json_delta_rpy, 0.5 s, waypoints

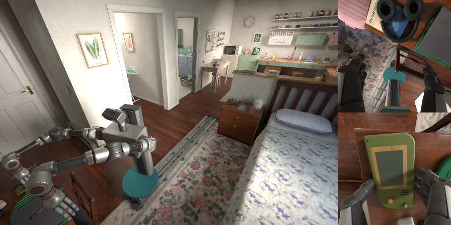R 576 -614 183, 1 2 -100, 22 97 3, 87, tips 0 -55 146, 23 50 147, 0 50 147, -23 50 147. L 679 48 409, 0 0 -100, 0 -100 0, 126, tips 0 76 145, 23 -74 147, 0 -74 147, -23 -74 147. Base. Camera 821 737 1195, -80 -30 -52, -32 94 -5

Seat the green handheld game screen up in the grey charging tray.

{"right": {"position": {"x": -19.5, "y": 34.2, "z": 71.2}, "rotation": {"roll": 0.0, "pitch": -0.1, "yaw": 19.6}, "grip": 0.58, "thumb": {"thumb_x": 0.0, "thumb_y": 11.2, "thumb_z": 0.3}, "index": {"index_x": 0.0, "index_y": -6.9, "index_z": 0.2}, "middle": {"middle_x": 0.0, "middle_y": -6.7, "middle_z": 0.2}, "ring": {"ring_x": 0.0, "ring_y": -6.7, "ring_z": 0.2}}, "left": {"position": {"x": -0.2, "y": 0.2, "z": 0.1}}, "base": {"forward": -0.1, "left": 0.0, "turn_left": 0.0}}
